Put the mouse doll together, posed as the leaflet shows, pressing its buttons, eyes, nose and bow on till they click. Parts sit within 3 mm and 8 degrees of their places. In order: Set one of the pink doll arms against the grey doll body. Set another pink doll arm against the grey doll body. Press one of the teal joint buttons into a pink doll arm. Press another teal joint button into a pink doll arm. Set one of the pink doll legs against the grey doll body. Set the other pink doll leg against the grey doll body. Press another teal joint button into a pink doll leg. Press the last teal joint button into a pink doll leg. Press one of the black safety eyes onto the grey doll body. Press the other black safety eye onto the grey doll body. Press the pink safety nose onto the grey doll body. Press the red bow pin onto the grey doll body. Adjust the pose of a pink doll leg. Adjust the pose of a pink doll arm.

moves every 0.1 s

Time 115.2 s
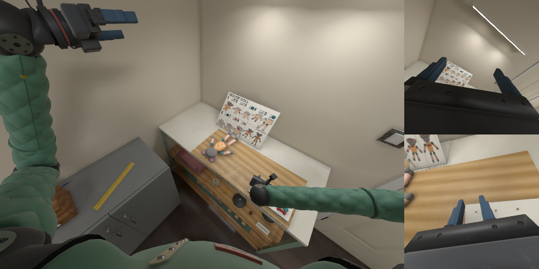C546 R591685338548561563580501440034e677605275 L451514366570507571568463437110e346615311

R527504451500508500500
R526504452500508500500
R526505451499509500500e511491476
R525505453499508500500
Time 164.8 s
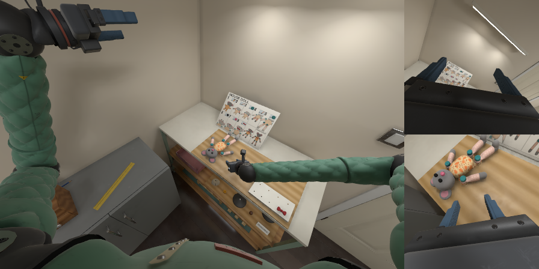C546 R549681365490568572599500513057e668595299 L451514366570507571568463437110e346615311

R542501454496518500500
R541501455496518500500
R540503455497518500500
R540504454497518500500e515499470
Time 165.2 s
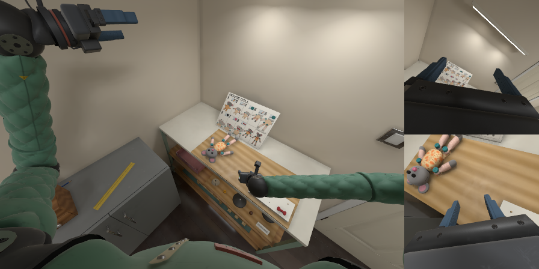C546 R566682347508572569599501488057e676596285 L451514366570507571568463437110e346615311

R541505453496518500500e515496470
R540504454496518500500e514495470
R539506455497518501500e514494469
R539506455497518501500
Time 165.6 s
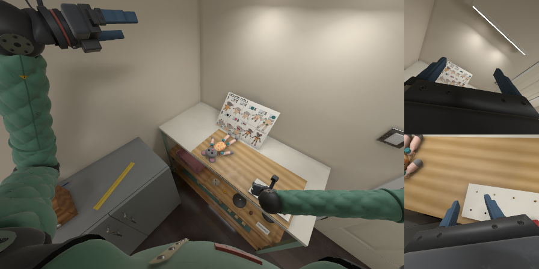C546 R583684327524576561593501462057e683594270 L451514367570507571568463437110e346615312

R539508455497518501500
R538509455497518501500
R535509458497517501500
R529509464497514501500
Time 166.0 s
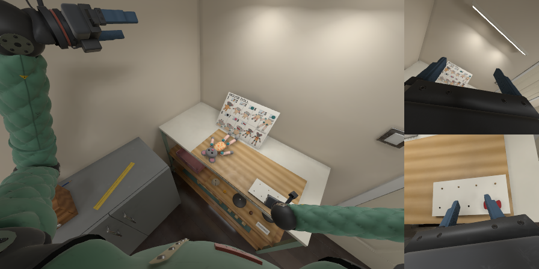C546 R598688310537579550580500440057e688589256 L451514367570507571568463437110e346615312

R521507473498510501500
R513504484499507500500
R506502492
R501500497
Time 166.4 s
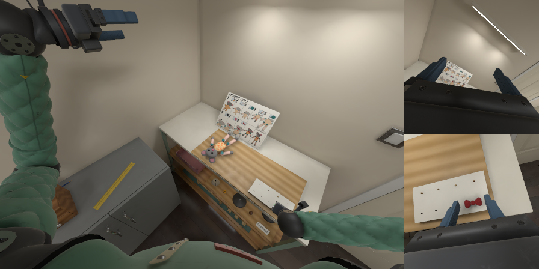C546 R605690302541580544573500432057e690587251 L451514367570507571568463437110e346615312

hold
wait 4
R499499499
hold
hold
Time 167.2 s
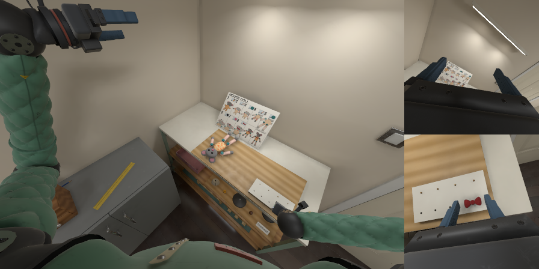C546 R605690302541580544573500432057e690588251 L451514367570507571568463437110e346615312

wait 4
R501502501
R503506503
R502508503500500501500
R500507501
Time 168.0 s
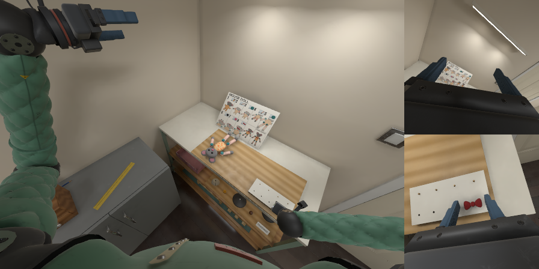C546 R606693303541580544573500432057e689588251 L451514367570507571568463437110e346615312

R500506499
R500505499
R500503499e498501507
hold
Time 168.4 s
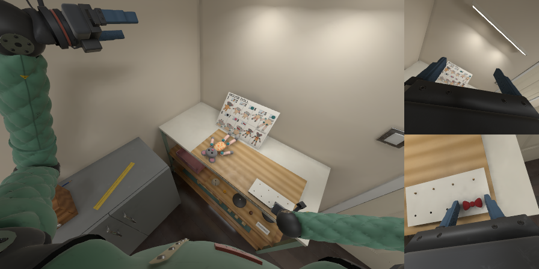C546 R606695303541580544573500432057e689589252 L451514367570507571568463437110e346615312

hold
R499499499
R499499499500500500460
R499499499500500500460
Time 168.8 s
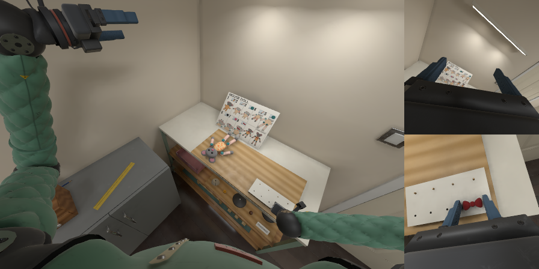C546 R606695303541580544573500432045e689589253 L451514367570507571568463437110e346615312

R499499499500500500460
R499499499500500500490
R500499499500500500490
R500499499500500500490
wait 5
R499496499
R499493499
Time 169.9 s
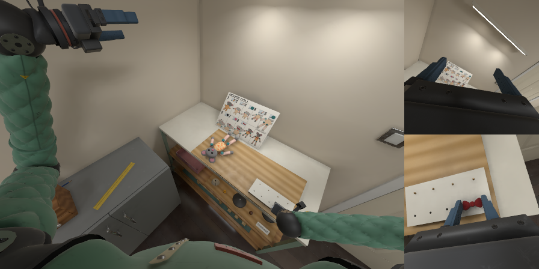C546 R606695303540580544573500432044e689589253 L451514367570507571568463437110e346615312

R499490499
R499489500
R497488503
R493488509
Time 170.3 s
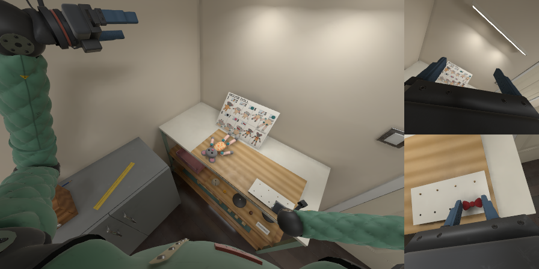C546 R605691304540580544573500432044e690587252 L451514367570507571568463437110e346615312

R485487518
R478485527500501499500
R472486535
R468488540500501500500
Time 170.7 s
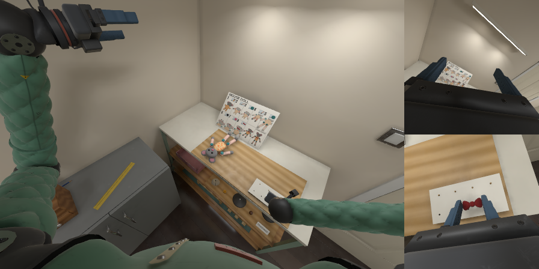C546 R597686314541580543573500431044e686592262 L451514367570507571568463437110e346615312

R466491541e477520547
R466493542501502500500e475519549
R466494543e472518549
R466495542
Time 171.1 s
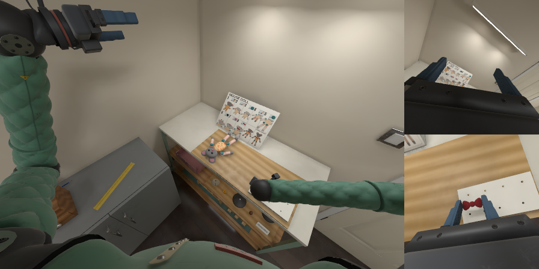C546 R583684332542580543571500430044e676600281 L451514367570507571568463437110e346615311

R466495542500501500500
R467496542
R466497543500501501500
R467498541
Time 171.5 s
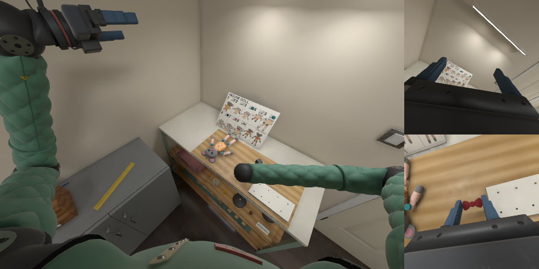C546 R569683350543580542570500429044e664607298 L451515366570507572568463437110e346615311

R467497542501501500500
R466498542501501500500e464508539
R466499543
R467499542500501501500
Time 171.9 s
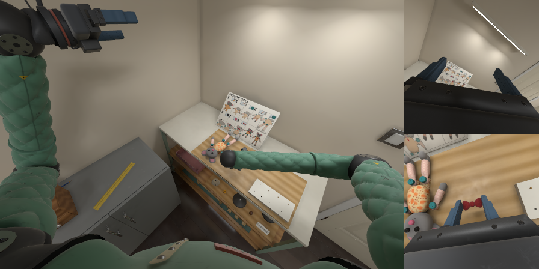C546 R555682368543580541569500428044e650610313 L451514366570507572568463437110e346614311

R467499542500502501500
R467500542
R467500542501501500500
R467500542
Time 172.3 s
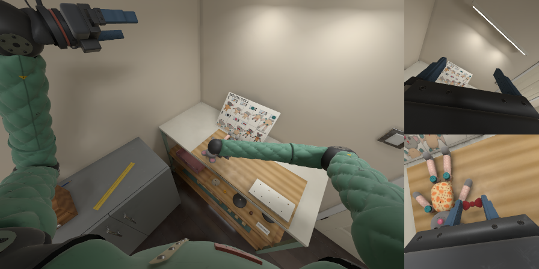C546 R541683386544580540567500426044e634613324 L451514366570507572568463437110e346614311

R470501538
R475502532500501501500
R483501522
R490499513
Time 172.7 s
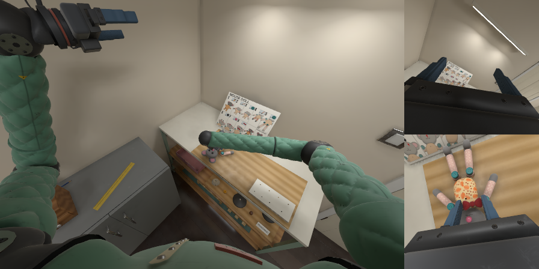C546 R531684399544581539566500425044e621615332 L451514366570507572568463437110e347614311

R497499505
hold
hold
R500498499
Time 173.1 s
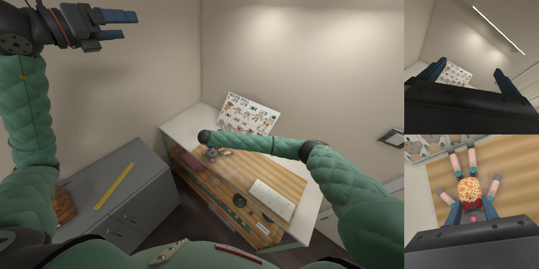C546 R529684402544581540566501425044e620615333 L451514366570507571568463437110e347614311

hold
hold
hold
hold
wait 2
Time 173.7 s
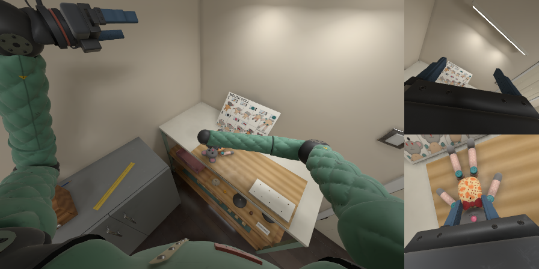C546 R529684402544581540566500425044e620615333 L451514366570507571568463437110e347614311

R502499499
hold
hold
hold
R504500503
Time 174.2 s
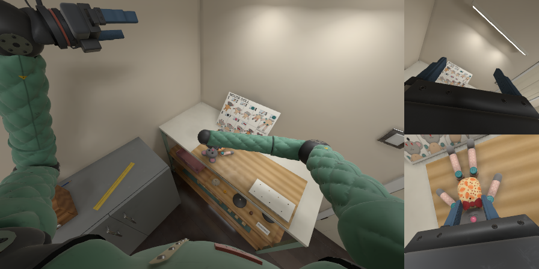C546 R529684402544581540566500425044e620615333 L451514366570507571568463437110e347614311

R507501508
R508502510
R507503508
R505504504
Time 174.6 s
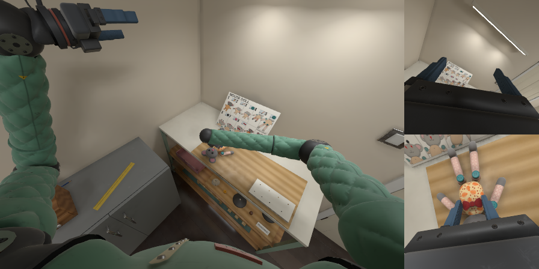C546 R532686406544581539566500425044e620614333 L451514366570507571568463437110e347614311

R502504501
R501505499e493501503
R501505499
R501506499
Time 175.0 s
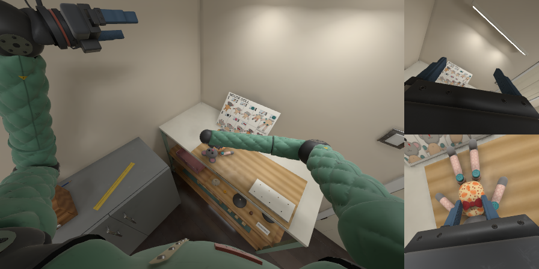C546 R532688406544580540566501425044e620614333 L451514366570507571568463437110e347614311

R501509499
R502512499
R501510499
R501511499500500500500
